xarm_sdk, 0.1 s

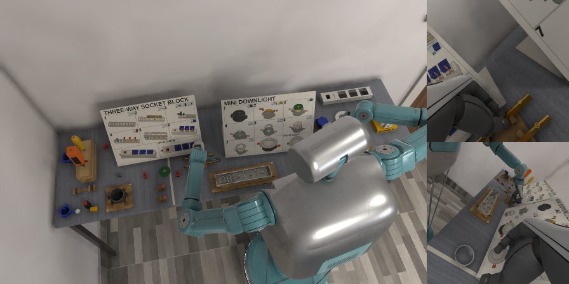R 329 -251 152, 0 1 -100, 34 94 1, 25, tips 15 19 124, 15 75 126, 6 44 74. L 528 277 20, 0 0 -100, -98 19 0, 0, tips 15 -42 124, 17 -54 125, 6 -44 67. Base. Camera -230 432 1498, 48 -14 -87, -35 -93 -4
right.set_servo_cartesian([328.8, -250.6, 152.5, 179.7, -0.1, 159.9])
right.set_gripper_position(224)
right.move_thumb(15.2, 18.9, 124.2)
right.move_index(15.3, 74.7, 125.6)
right.move_middle(6.2, 43.6, 74.3)
left.set_servo_cartesian([528.3, 277.4, 20.5, -179.8, 0.1, -101.2])
left.set_gripper_position(0)
left.move_thumb(15.4, -41.8, 124.2)
left.move_index(17.0, -54.2, 125.4)
left.move_middle(6.3, -44.0, 67.2)
base.move(0.0, 0.0, 0.0)

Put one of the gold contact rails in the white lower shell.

right.set_servo_cartesian([329.0, -250.7, 152.3, 179.7, -0.1, 159.9])
right.set_gripper_position(227)
right.move_thumb(14.7, 18.7, 125.0)
right.move_index(15.0, 75.1, 125.7)
right.move_middle(6.2, 43.7, 74.3)
left.set_servo_cartesian([528.5, 276.4, 38.5, -179.8, 0.1, -101.2])
left.move_thumb(16.3, -52.8, 120.4)
left.move_index(18.4, -43.6, 121.4)
left.move_middle(6.3, -44.0, 64.9)
